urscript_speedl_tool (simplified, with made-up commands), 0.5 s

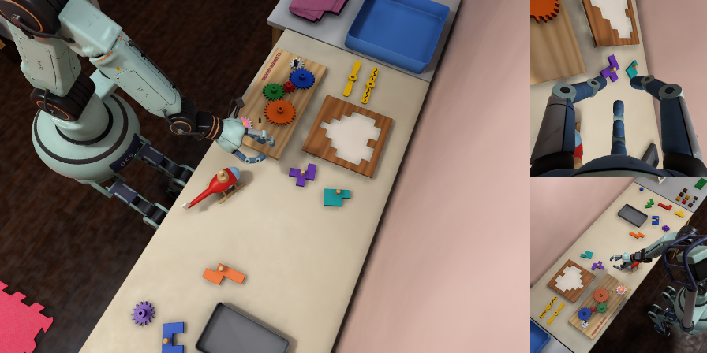R 9 828 442, 81 59 -1, 27 -40 -88, 40, tips 0 -28 147, 24 14 147, -24 14 147. Base. Camera 982, 1 92 39, 100 -2 0

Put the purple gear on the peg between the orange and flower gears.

speedl(in_tool([-0.153, 0.169, -0.078, -0.36, -0.22, 0.31]), a=5)
rq_move(183)
set_thumb([0.000, 0.000, 0.000])
set_index([0.000, 0.000, 0.000])
set_middle([0.000, 0.000, 0.000])
set_base([0.000, 0.000, 0.000])
